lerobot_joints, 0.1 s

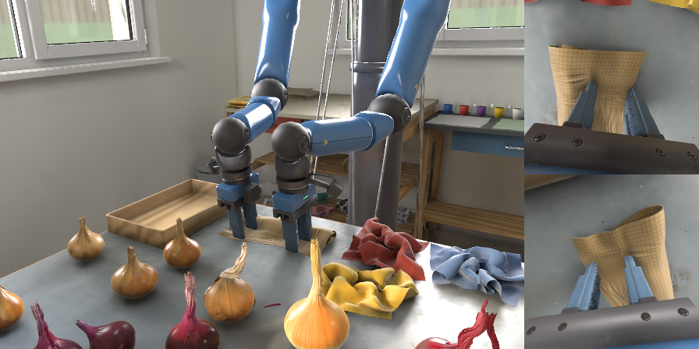R joints -21 29 62 3 -98 -68, 539 -23 17, -13 0 -99, -99 1 13, 35. L joints -13 20 75 2 -102 -77, 523 111 16, -11 0 -99, 99 0 -11, 39. Torso joints 656. Base. Camera 1262 589 452, -75 -58 -31, -60 80 -3
{"right_j1.pos": -21.4, "right_j2.pos": 29.0, "right_j3.pos": 61.9, "right_j4.pos": 3.1, "right_j5.pos": -97.9, "right_j6.pos": -67.8, "right_grip.pos": 38, "left_j1.pos": -12.5, "left_j2.pos": 20.3, "left_j3.pos": 75.4, "left_j4.pos": 1.5, "left_j5.pos": -102.0, "left_j6.pos": -77.0, "left_grip.pos": 42, "t1.pos": 655.5, "forward.pos": 0.0, "left.pos": 0.0, "turn_left.pos": 0.0}

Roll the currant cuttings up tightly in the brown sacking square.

{"right_j1.pos": -21.3, "right_j2.pos": 29.3, "right_j3.pos": 60.5, "right_j4.pos": 3.2, "right_j5.pos": -97.5, "right_j6.pos": -68.0, "right_grip.pos": 39, "left_j1.pos": -12.5, "left_j2.pos": 20.5, "left_j3.pos": 74.5, "left_j4.pos": 1.6, "left_j5.pos": -101.8, "left_j6.pos": -77.2, "left_grip.pos": 43, "t1.pos": 655.0, "forward.pos": 0.0, "left.pos": 0.0, "turn_left.pos": 0.0}
